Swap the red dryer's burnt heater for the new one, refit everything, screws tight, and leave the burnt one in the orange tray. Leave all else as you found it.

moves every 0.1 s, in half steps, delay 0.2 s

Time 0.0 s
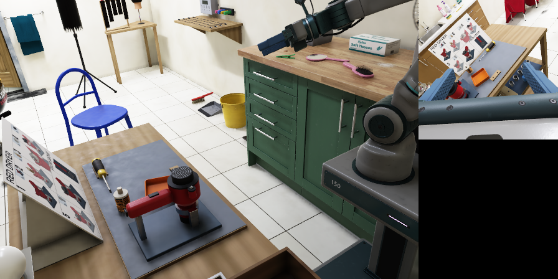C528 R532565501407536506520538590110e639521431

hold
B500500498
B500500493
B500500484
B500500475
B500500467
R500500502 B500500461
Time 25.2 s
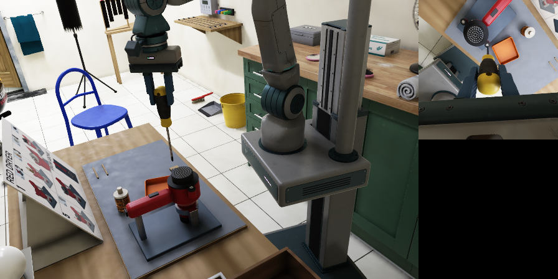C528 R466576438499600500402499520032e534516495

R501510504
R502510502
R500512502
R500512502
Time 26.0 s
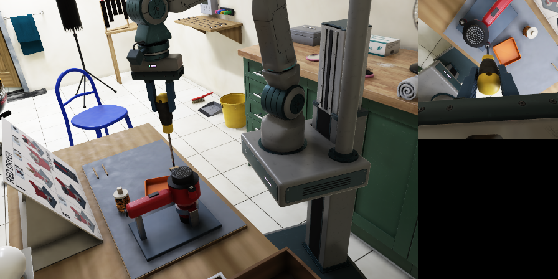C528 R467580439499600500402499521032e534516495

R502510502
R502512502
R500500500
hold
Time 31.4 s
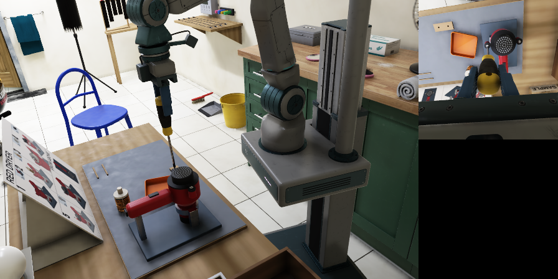C528 R467581438500600500535500406032e533516496

R498500502500626500500
R498498500500626500500
R498500502500626500500
R498500502500626502500
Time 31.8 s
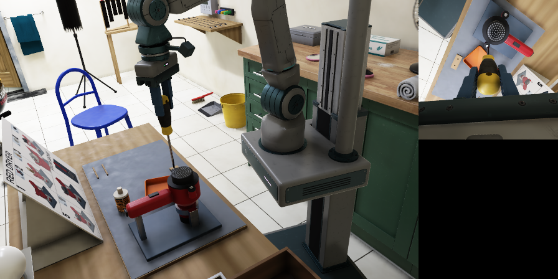C528 R467581438500600499448499414032e534516496

R500500502500626502500
R500500502500616502500
R500508502500576500500
R500514502500522500500
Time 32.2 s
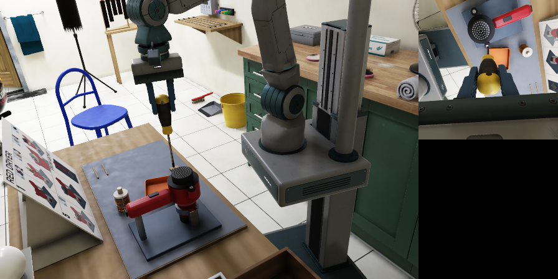C528 R466581439499600500401499487032e534516495

R500512500500456500500
R500506498500404500500
R500506498500378500500
R500504498500374500500
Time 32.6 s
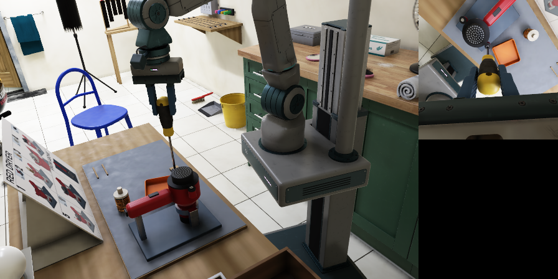C528 R466582439499600500400499508032e534516495

R500504498500374500500
R500506498500372498500
R500506498500372498500
R500504498500372498500
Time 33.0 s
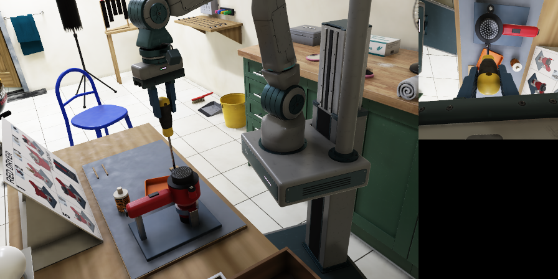C528 R467582439500600499430499429032e533516496

R502504500498372500500
R502506500498374498500
R502506500498374498500
R502504500500372498500
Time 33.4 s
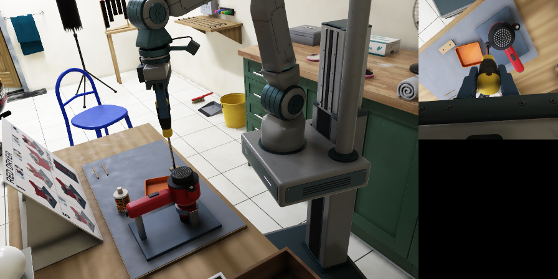C528 R467582439500600500512500401032e533516496

R502504500500372498500
R502506502500372498500
R502504502500372498500
R500504502500372498500
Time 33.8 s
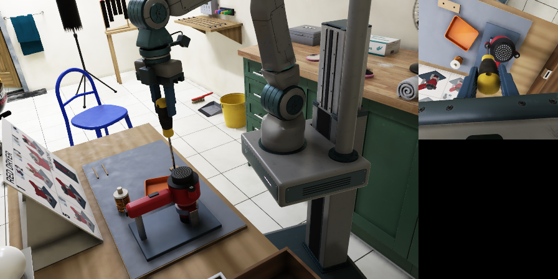C528 R467582439500600500585500448032e533516497

R500504502500374498500
R500506502500374498500
R500504502500372498500
R500504502500372498500
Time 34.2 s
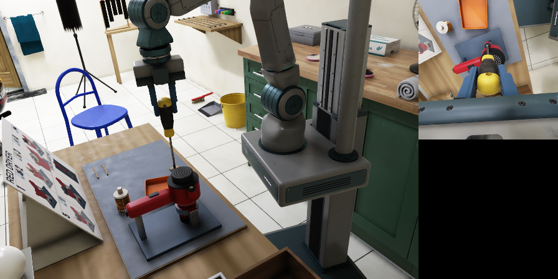C528 R467582439500600500590500544032e532516497

R498504500502372498500
R498506500502380498500
R498506500500422498500
hold
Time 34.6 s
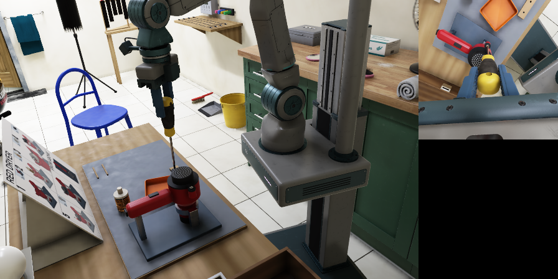C528 R467582439500600500532500595032e532516498

R500506502500494500500
hold
R500504500
R500496500
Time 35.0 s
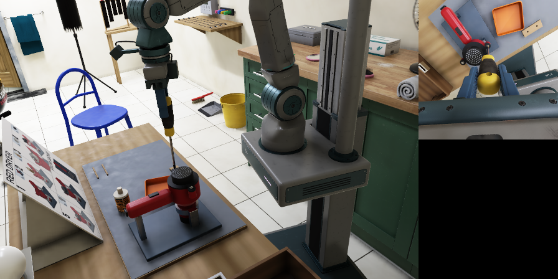C528 R467582439500600500498500600032e532516498

R500488500502508500500
R502488500500550500500
R502494500500594500500
R502500500500620500500
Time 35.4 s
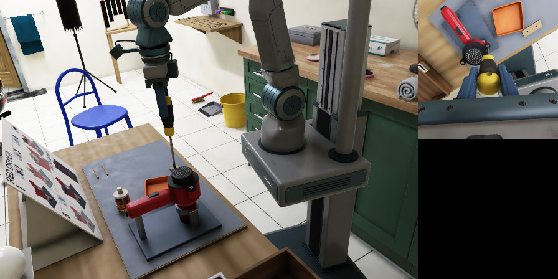C528 R467581439500600501500499600032e532516498

R502500500500624500500
R502498498500626502500
R502498498500626502500
R500500498500626500500
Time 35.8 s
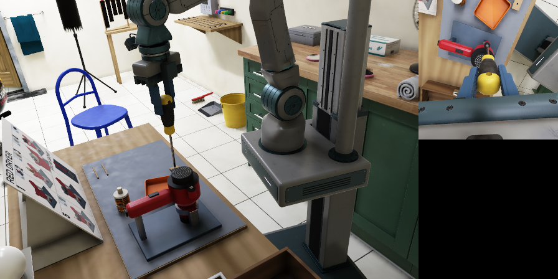C528 R467581439501600500569499572032e532516497

R500500500500624500500
R500500498500624500500
R501498496500626500500
R500498498500626500500
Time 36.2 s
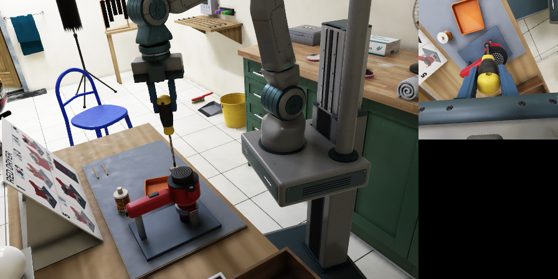C528 R467580439501600500600499491032e533516497

R498500498500626500500
R498500500500626502500
R498500500500626502500
R498500500500626502500
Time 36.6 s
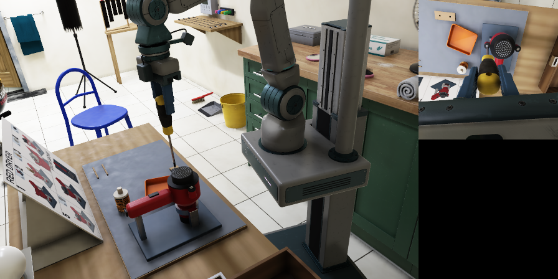C528 R467580439501600500555499416032e533516496

R498500500500626500500
R498498500500624500500
R498498502500624502500
R498500502500626502500
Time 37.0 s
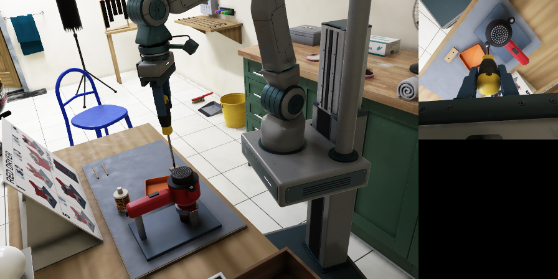C528 R467581438500600499468500405032e533516496

R498500502500626502500
R498500502500626502500
R500500502500618502500
R502508502500576500500
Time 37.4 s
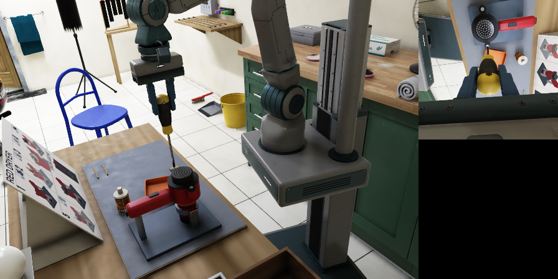C528 R466581439499600500403499476032e534516495

R500514502500522500500
R500512500500456500500
R500508498500404500500
R500506498500378500500
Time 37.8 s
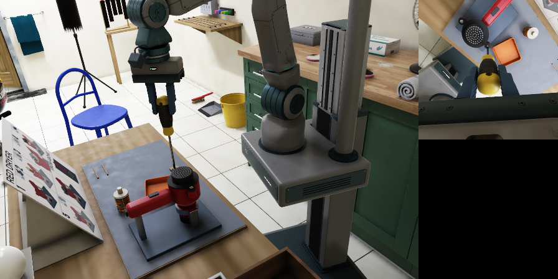C528 R466582439499600500402499519032e534516495

R500504498500374498500
R500504498500372498500
R502504498500372498500
R502504498500372498500
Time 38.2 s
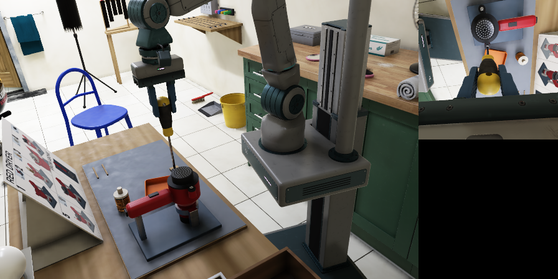C528 R467582439499600500416499446032e534516495

R502504500500372498500
R502504500500372498500
R502504500500374498500
R502504500500374498500
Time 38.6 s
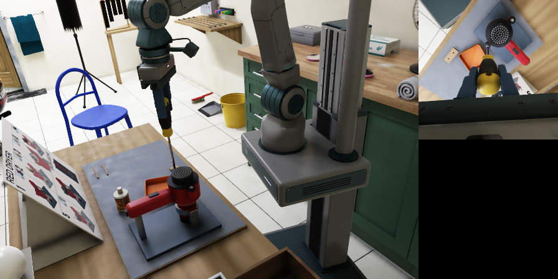C528 R467582438500600500490500401032e533516496

R502504502500372498500
R502504502500372498500
R502504502500372498500
R502504502500372498500
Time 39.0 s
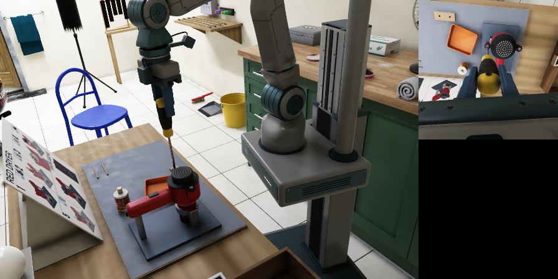C528 R467582439500600500571500430032e533516496

R500504502500372498500
R500504502500372498500
R500504502500372498500
R498504502500374498500
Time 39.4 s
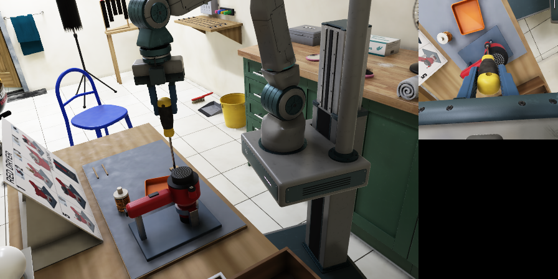C528 R467582439500600500599500512032e533516497

R498504502500374498500
R498504502500372498500
R498504500500380498500
R500504500500422500500
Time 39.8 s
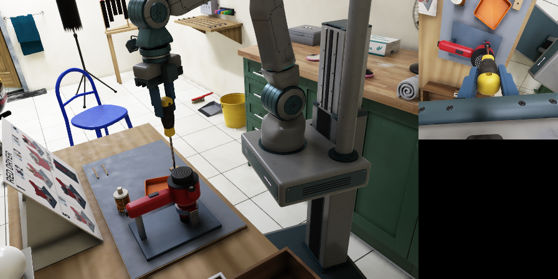C528 R467582439500600500553500585032e532516498

R500504500500468500500
hold
hold
R500496500
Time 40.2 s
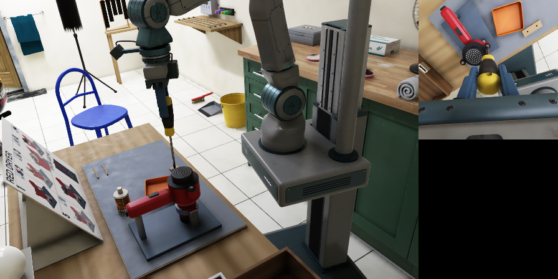C528 R467582439499600500499500600032e532516498

R500488500500508500500
R502488500500550500500
R502494500500594500500
R502498500500620500500
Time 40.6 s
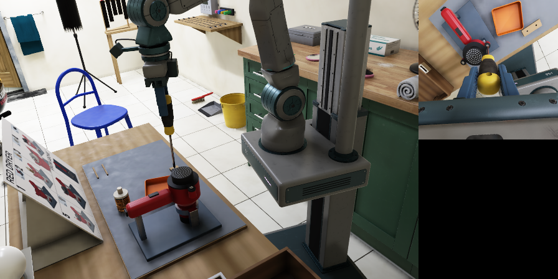C528 R467581439500600500504500600032e532516498

R502500500500624500500
R502500500500626500500
R502500498502626500500
R502498498502626500500
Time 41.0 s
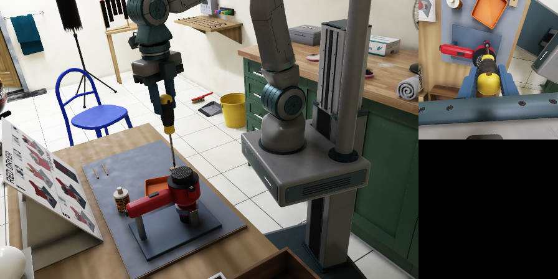C528 R467580440500600500584500555032e532516497

R500498498500624500500
R500498498500624502500
R500500498500626502500
R501500496500626502500
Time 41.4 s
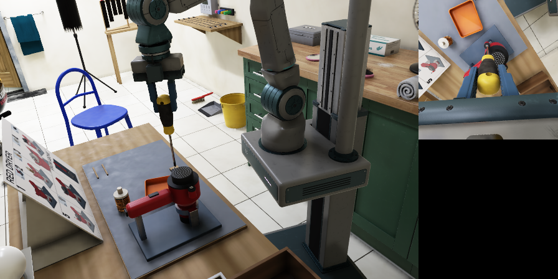C528 R467580439501600500598499480032e533516497

R500500498500626500500
R498500498500626500500
R498500500500626502500
R498498500500626502500
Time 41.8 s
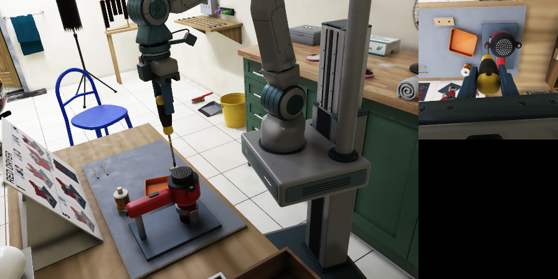C528 R467580439501600500545500411032e533516496

R498498500498626502500
R496500499498624502500
R496500501500624500500
R498500502500626500500
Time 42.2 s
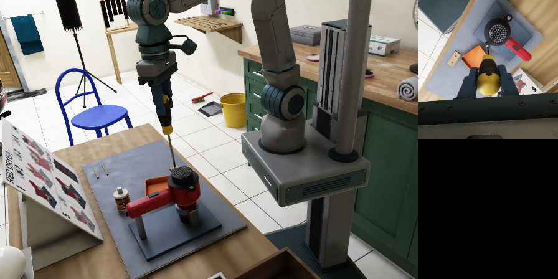C528 R467580438500600499458499409032e533516496

R498500502500626502500
R500498502500626502500
R500500502500618502500
R500508502500576500500
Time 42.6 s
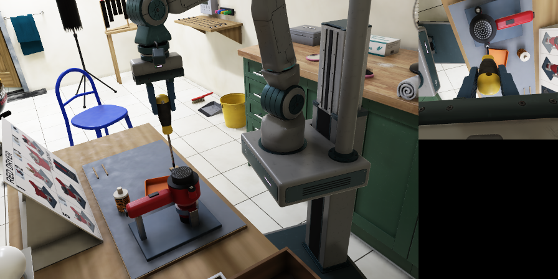C528 R466580439499600499401499487032e534516495

R500516500500522500500
R500512500500456500500
R500506500500404500500
R500506498500378498500
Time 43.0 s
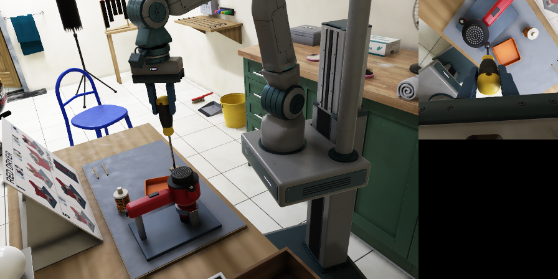C528 R466582439499600500401499516032e534516495

R500504498500372500500
R502504498500372500500
R502504498500372500500
R502504498500374498500
